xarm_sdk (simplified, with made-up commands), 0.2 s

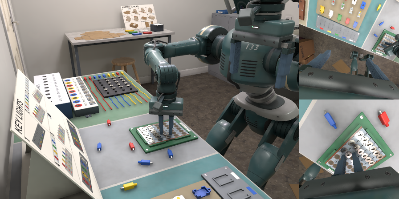R 491 28 28, 0 -1 -100, 76 -65 1, 20. L 456 323 307, 0 0 -100, 0 -100 0, 110. Base. Camera 950 663 501, -48 -77 -41, -84 54 -3
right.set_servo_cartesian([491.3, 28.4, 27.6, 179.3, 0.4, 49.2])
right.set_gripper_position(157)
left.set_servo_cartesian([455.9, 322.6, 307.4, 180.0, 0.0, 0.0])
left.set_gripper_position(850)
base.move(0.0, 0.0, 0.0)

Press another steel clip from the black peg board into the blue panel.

right.set_servo_cartesian([491.3, 28.4, 26.1, 179.4, 0.4, 49.2])
right.set_gripper_position(2)
left.set_servo_cartesian([455.9, 322.6, 307.1, 180.0, 0.0, 0.0])
base.move(-0.1, 0.0, 0.0)
